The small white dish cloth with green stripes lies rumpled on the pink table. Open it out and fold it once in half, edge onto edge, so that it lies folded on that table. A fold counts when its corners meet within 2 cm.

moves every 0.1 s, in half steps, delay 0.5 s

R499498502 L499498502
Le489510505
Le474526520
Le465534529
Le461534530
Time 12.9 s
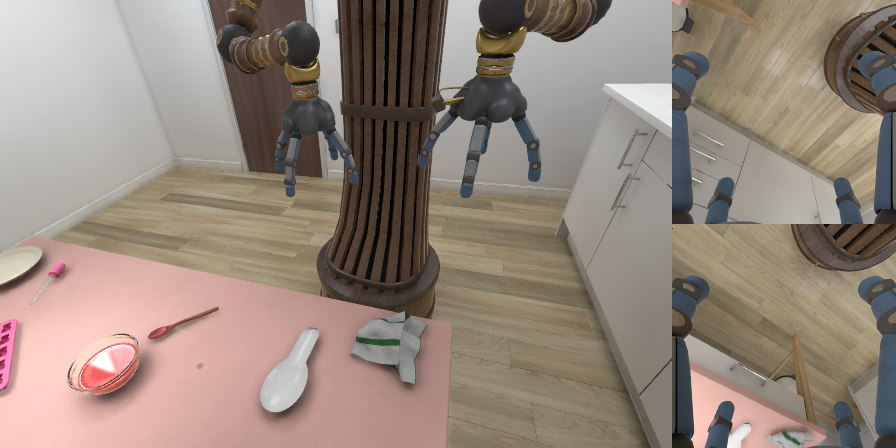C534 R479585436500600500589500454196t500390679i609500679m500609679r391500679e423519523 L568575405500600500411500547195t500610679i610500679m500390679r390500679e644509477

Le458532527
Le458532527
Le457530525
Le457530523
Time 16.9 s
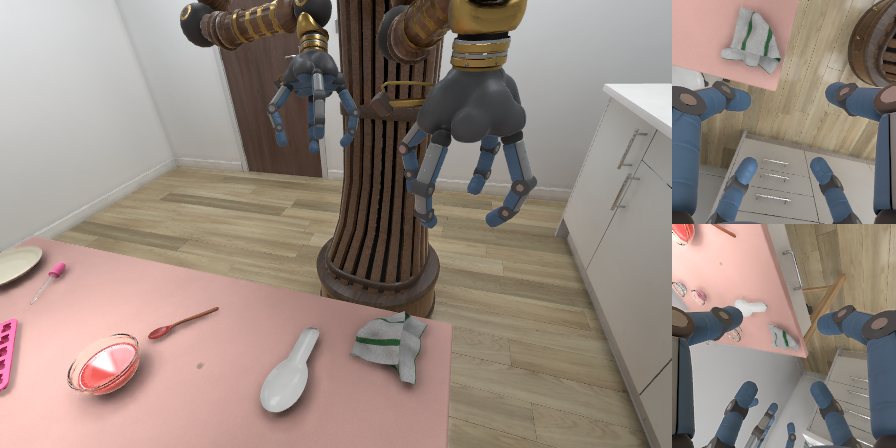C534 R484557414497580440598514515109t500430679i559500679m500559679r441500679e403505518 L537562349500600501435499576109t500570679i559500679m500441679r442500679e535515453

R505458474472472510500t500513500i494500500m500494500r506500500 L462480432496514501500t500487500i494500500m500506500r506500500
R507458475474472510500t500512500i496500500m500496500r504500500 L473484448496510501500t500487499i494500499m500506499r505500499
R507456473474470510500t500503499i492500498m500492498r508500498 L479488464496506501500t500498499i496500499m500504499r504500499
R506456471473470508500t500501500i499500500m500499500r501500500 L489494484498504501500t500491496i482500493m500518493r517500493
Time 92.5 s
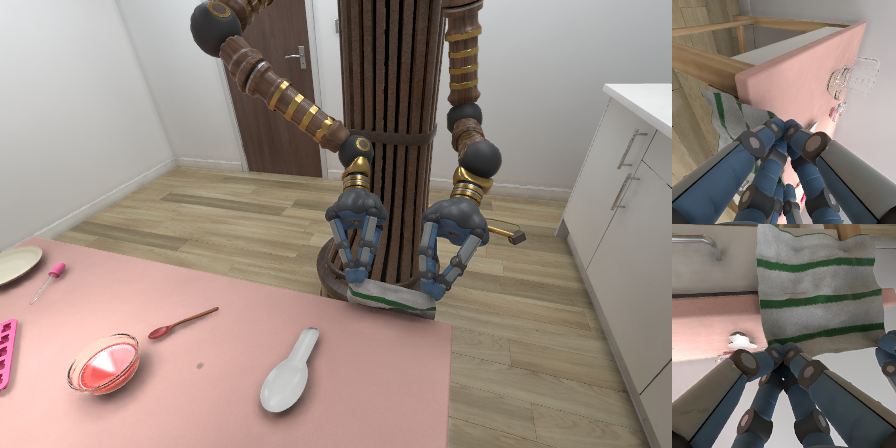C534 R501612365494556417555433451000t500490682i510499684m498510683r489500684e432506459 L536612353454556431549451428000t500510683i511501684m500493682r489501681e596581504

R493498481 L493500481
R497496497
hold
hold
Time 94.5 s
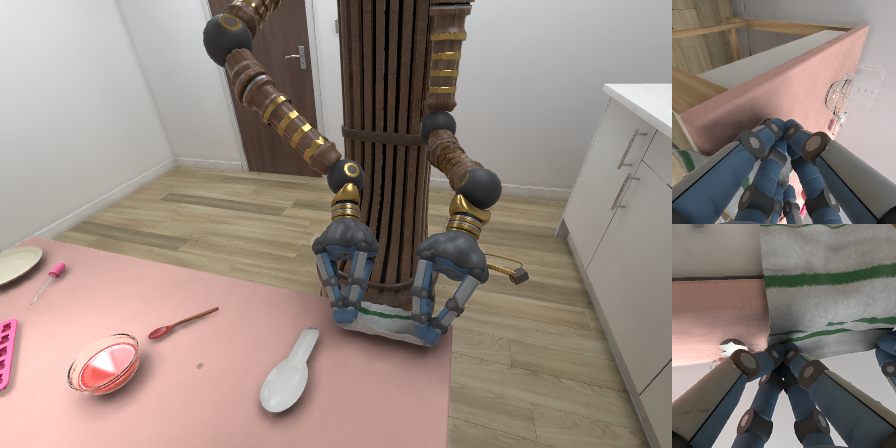C534 R495617348494556417555433451000t500490682i510499684m498510683r489500684e437513460 L530617336454556431549450428000t500510683i511501684m500493682r489501681e571582489

R490496472e519498495 L489498470
R491496484 L491496484
hold
hold
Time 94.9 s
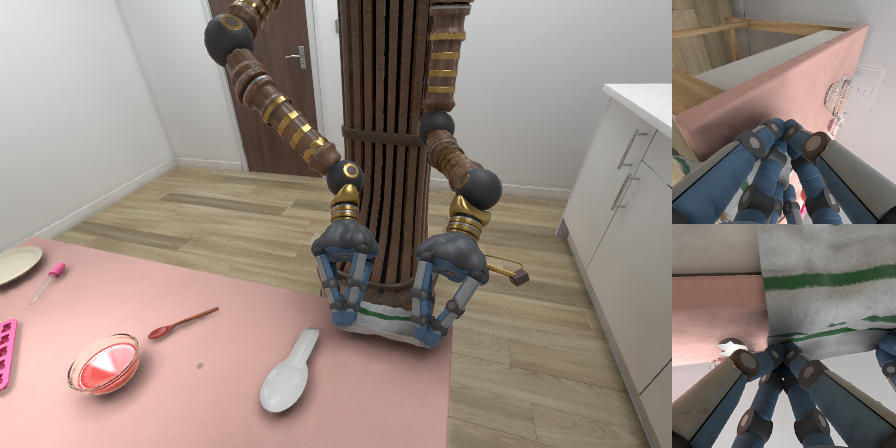C534 R494617346494556417555433451000t500490682i510499684m498510683r489500684e437513460 L529617334454556431548450428000t500510683i511501684m500493682r489501681e569581488

hold
hold
hold
hold
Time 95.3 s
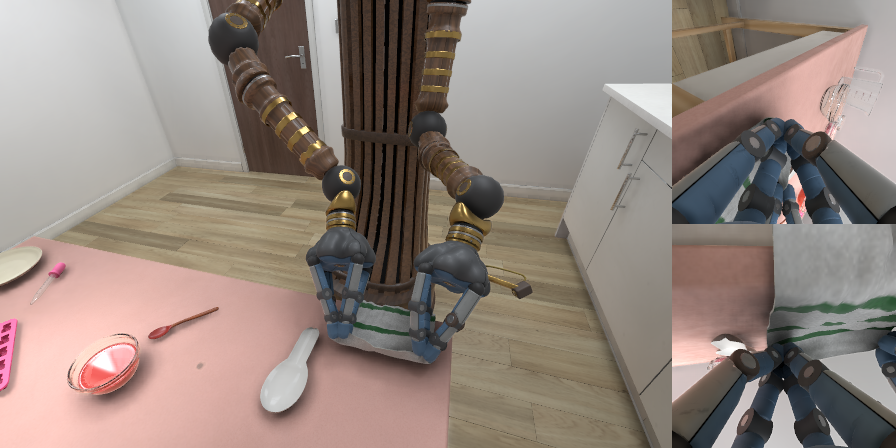C534 R492617340494556417555433451000t500490682i510499684m498510683r489500684e441512458 L527617328454556431549450428000t500510683i511501684m500493682r489501681e561579482

hold
R501496502t500517490i473501485m502473486r528500485 Lt500480489i474499485m500523487r522499486
Rt500505494i488501492m502488493r514500492 L501496502t500497497i488499492m500508494r509499492
R499494502t500486497i512501496m501512497r489500496 L501494502t500513498i511499496m500486498r485499499
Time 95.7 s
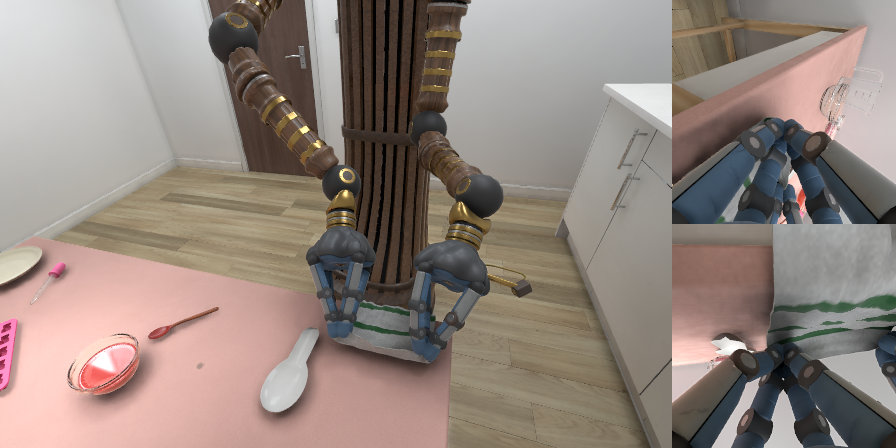C534 R492617340494556417555433451000t500490682i510499684m498510683r489500684e441512458 L527616328454556431549450428000t500510683i511501684m500493682r489501681e561579482

Rt500478498i524501497m501525498r476501497 Lt500523497i524499496m500474498r476499499
Rt500478500i523502495m501530497r476501494 Lt500525498i529499499m500469497r477499500
R497494505t500485499i521501497m501522497r480500497 L501492504t500516497i519500499m500479499
R486482510t500494499i509500499m500509498r491500499 L513482501t500506498i507500499m500491499
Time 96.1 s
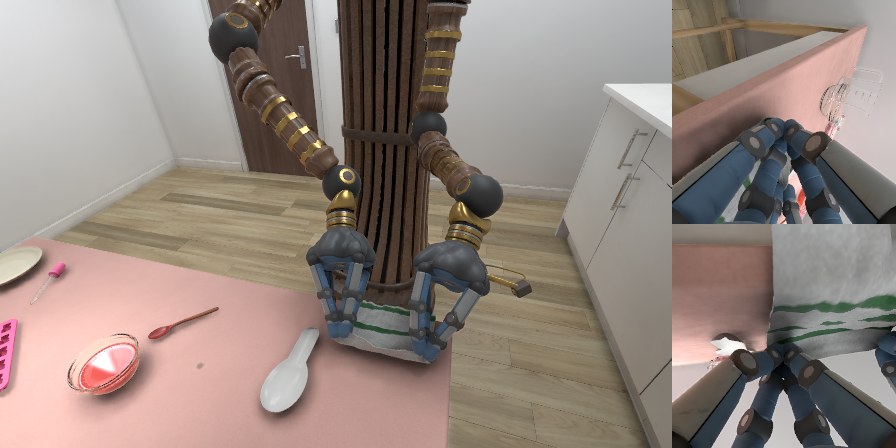C534 R493617340494556417555433451001t500489682i510499684m499509683r489500684e441512458 L527616328454556431549450428000t500510683i511501684m500493682r489501681e561579482

R476470517t500499500r497500501 L527472499501500502500t500501499
R473466529498496509500i500500501m500499500 L536466510502498508500
R481468543497492520500 L540466524504494515500
R493472554496490530500e476482503 L538472539507490525500
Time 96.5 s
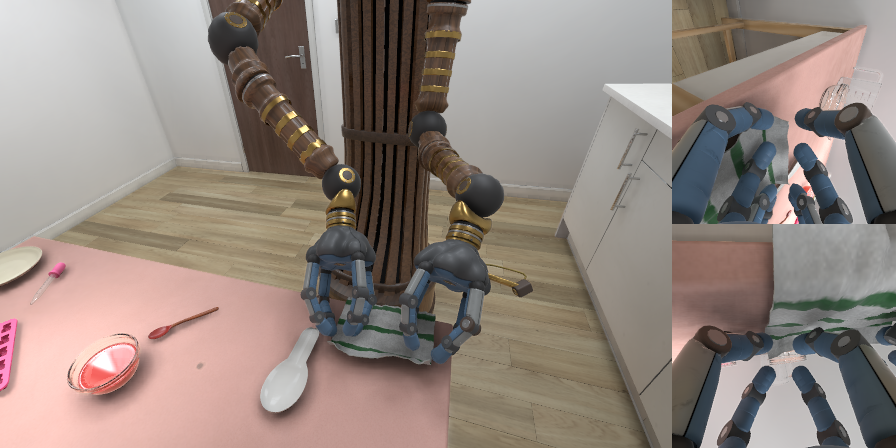C534 R492617340494556417555433451045t500467680i530500679m500532680r469500679e440512458 L528616328454556431549450428045t500533680i533500680m500469679r468500679e561579482

R505478561496486538500m500500501e480506510 L533478551509486531500
R513486567496486543500e489518512 L530486562510486535500
R516492570494486543500e498524509 L527492567508486537500
R521500565494484545500e510528505 L524500562508486537500
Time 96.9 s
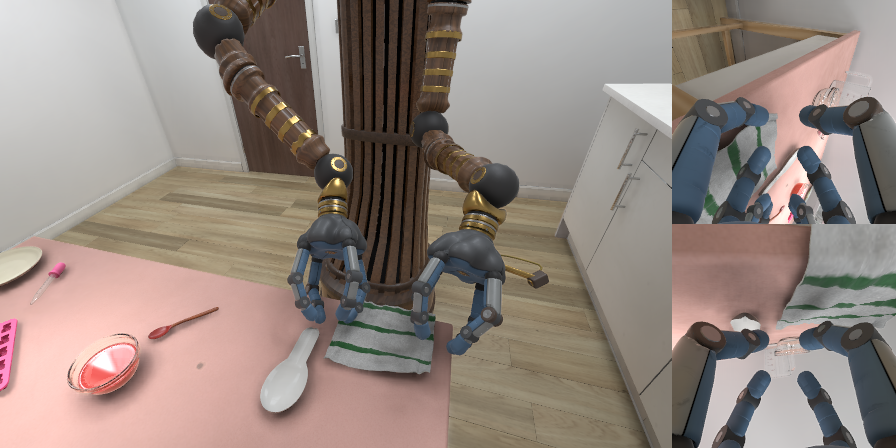C534 R488611345494555417559435452053t500464679i536500679m500536678r464500679e433508459 L534610329453555431551453428053t500536679i536500679m500464679r464500679e562580482

R520508555494484545500e515534508 L518506555508486537500
R521514552494486543500e521538509 L513512552510486537500
R521518552494486543500e522542510 L512516555510488537500
R522518554494484543500e522542510 L512518557509488537500
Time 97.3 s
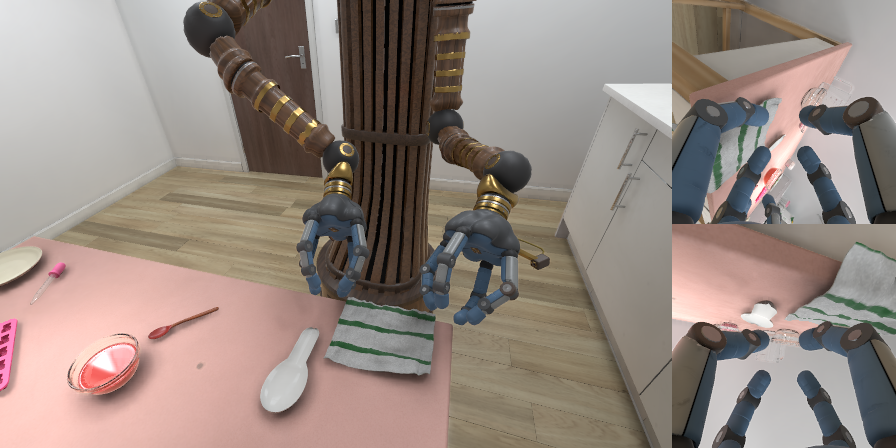C534 R489606358487550414580454461052t500464679i536500679m500536679r464500679e428506461 L541606340449549429568472432053t500536679i536500679m500464679r464500679e577582492

R522518554494484543500e520544513 L513518559508486535500
R521520550494486543500e520550517 L511520553510486535500
R519522545494486543500e519554522 L507522546510488537500
R517526530494484543500e524546518 L502528537510488537500
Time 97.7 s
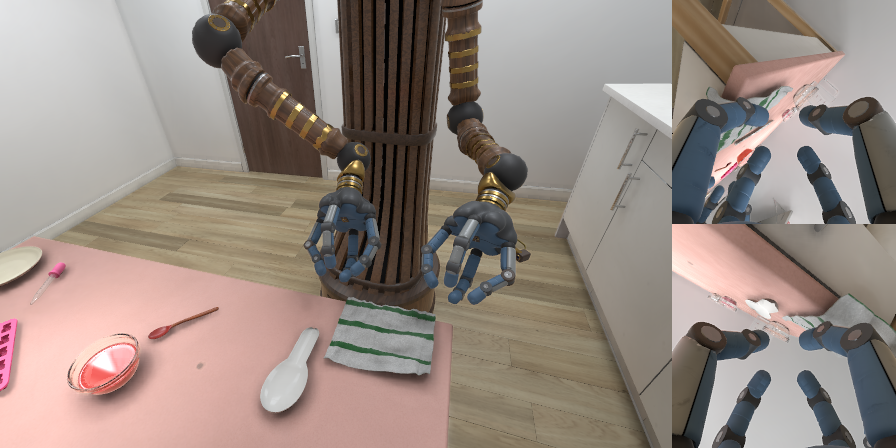C534 R493608370482542411595482473052t500464679i536500679m500536679r464500679e430512462 L544608352445540427579498439053t500536679i536500679m500464679r464500679e597580506

R516534518494484543500e527546521 L497534526510486535500
R512542505493484541500e527556528 L491540513510486535500
R510548497493484541500e528558532 L484546502510486535500
R507550488495486541500e530556531 L480548495510486535500
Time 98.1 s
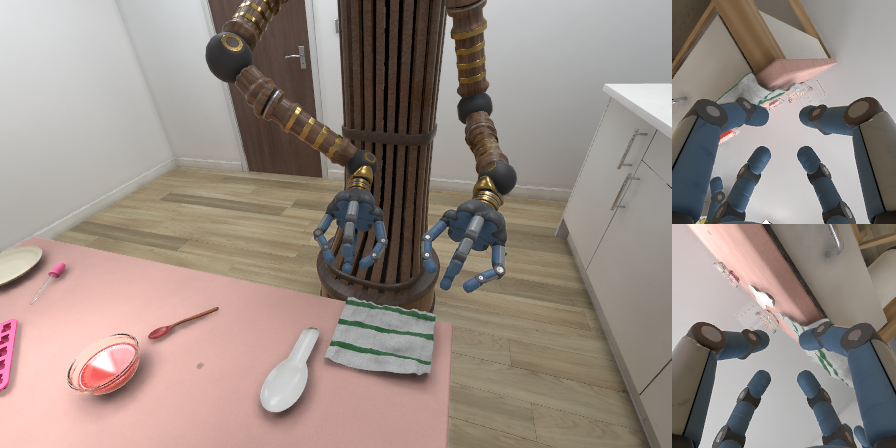C534 R498612380481532407598514485052t500464679i536500679m500536679r464500679e433522465 L547612364443530423582524449053t500536679i536500679m500464679r464500679e608577518

R506548484494486539500e530552533 L481546491509486533500
R504540486497488532500e525544530 L483538492508488527500
R504530491497490526500e517532524 L488528495505492519500
R501514496e508518512 L493514498503496512500
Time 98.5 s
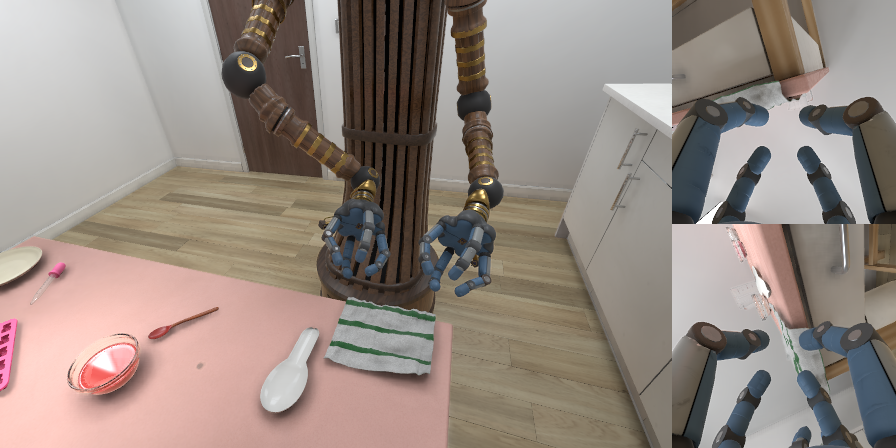C534 R501620383484522404589545495052t500464679i536500679m500536679r464500679e438532470 L547620368445521419577549460053t500536679i536500679m500464679r464500679e609576523

Re501504504
R498496501500500500500
hold
hold
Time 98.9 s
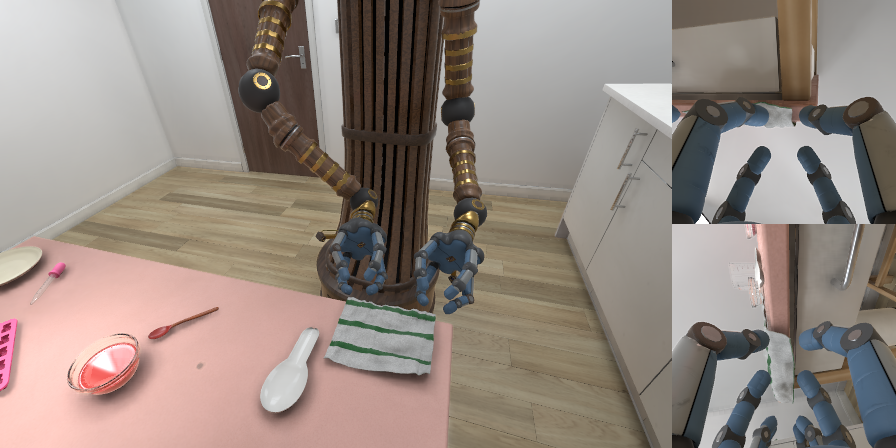C534 R503630379488515402574567501052t500464679i536500679m500536679r464500679e445544477 L543629365449514415567568471053t500536679i536500679m500464679r464500679e595579521

hold
R493498491498502501500 L499502490496494501500t500503500i504500500m500496500r496500500
R491498482494506500500 L498504480493490504500
R491500484 L498502480493492504500t500503500e458508483
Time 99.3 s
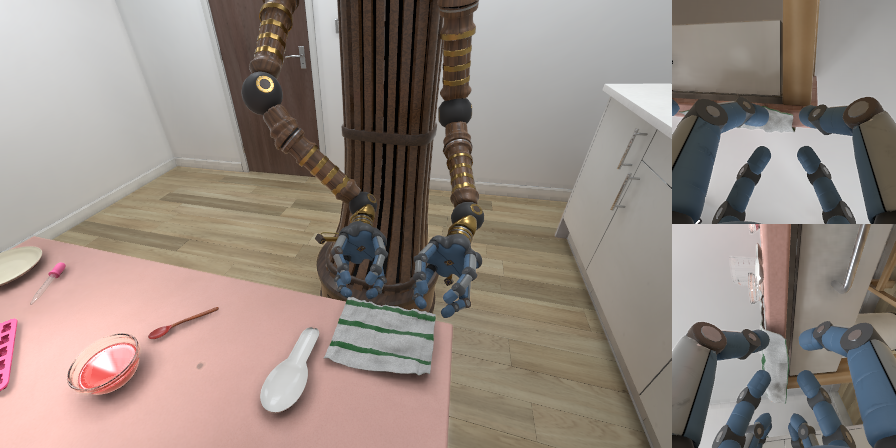C534 R503631379489514402571570501052t500464679i536500679m500536679r464500679e446546479 L542631365449513415565571472053t500536679i536500679m500464679r464500679e593580520

R493500490496504501500 L499502488496494501500e462506490
R495496491 L497498490498496501500e464504491
R496496493498502501500 L498500494498496501500e466502491
R496496493 L498500492e466502489
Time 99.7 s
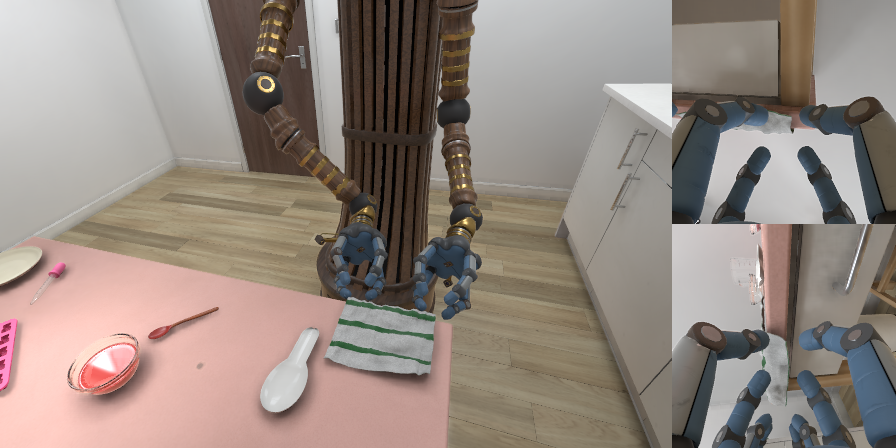C534 R502631377488512402571570500052t500464679i536500679m500536679r464500679e447546479 L542631363452511413565571473056t500538679i538500679m500463679r462500679e592580519

R496498493498502501500 L497498490498498501500e467502487
R494498485 L496496480498498501500e477502479
R491498477 L493498475
R489498476 L490496472
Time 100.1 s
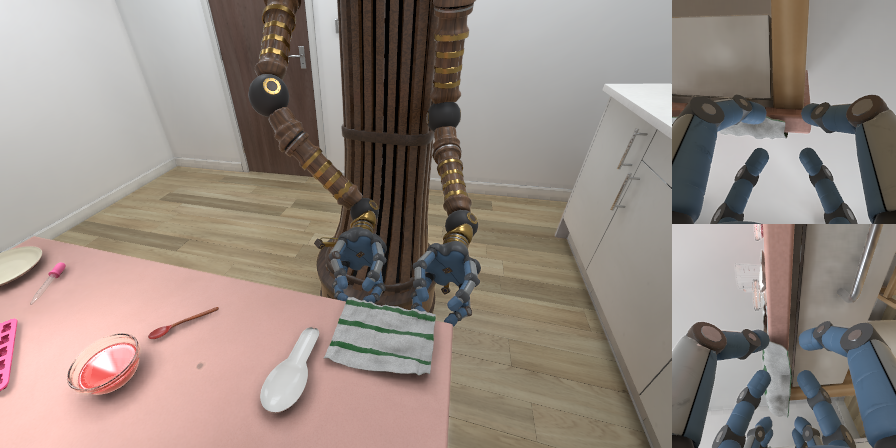C534 R501631374485510402571571496052t500464679i536500679m500536679r464500679e450547479 L542632360455508411565571473060t500540679i540500679m500460679r460500679e583581517

R491498482 L492496473
R495498491 L494496485
L497496497
hold
